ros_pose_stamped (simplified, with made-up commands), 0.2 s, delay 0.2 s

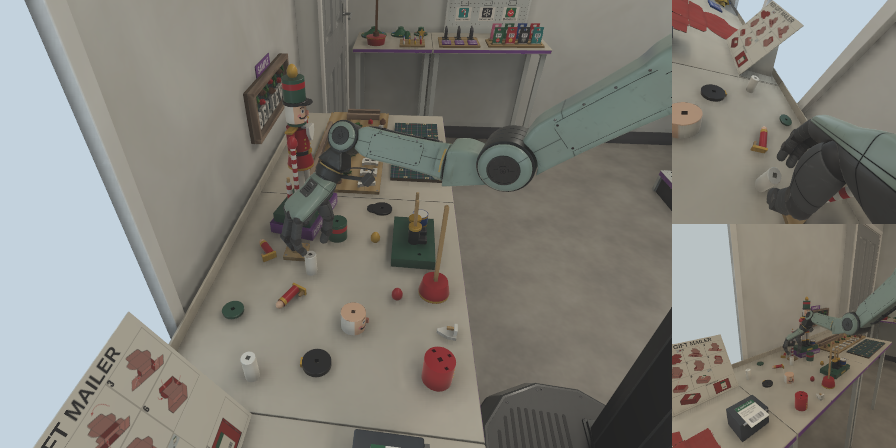R 748 -93 94, -2 0 -100, 73 69 -1, 43, tips 20 25 148, 30 87 150, 8 88 150, -14 48 80. Base. Camera 514 651 739, 18 -77 -61, -98 -20 -3
pose: {position: {x: 0.7484, y: -0.0935, z: 0.0944}, orientation: {x: -0.395, y: -0.919, z: 0.005, w: 0.008}}
gripper: {position: 0.0434}
thumb: {thumb_x: 0.0197, thumb_y: 0.0249, thumb_z: 0.1484}
index: {index_x: 0.0303, index_y: 0.0872, index_z: 0.1498}
middle: {middle_x: 0.0080, middle_y: 0.0877, middle_z: 0.1500}
ring: {ring_x: -0.0136, ring_y: 0.0484, ring_z: 0.0796}
base: {forward: 0.0000, left: 0.0000, turn_left: 0.000}

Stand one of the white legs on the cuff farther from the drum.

pose: {position: {x: 0.7567, y: -0.0903, z: 0.0849}, orientation: {x: -0.393, y: -0.920, z: 0.000, w: 0.002}}
gripper: {position: 0.0437}
thumb: {thumb_x: 0.0198, thumb_y: 0.0246, thumb_z: 0.1484}
index: {index_x: 0.0302, index_y: 0.0874, index_z: 0.1498}
middle: {middle_x: 0.0079, middle_y: 0.0876, middle_z: 0.1493}
ring: {ring_x: -0.0134, ring_y: 0.0482, ring_z: 0.0790}
base: {forward: 0.0001, left: 0.0000, turn_left: 0.000}
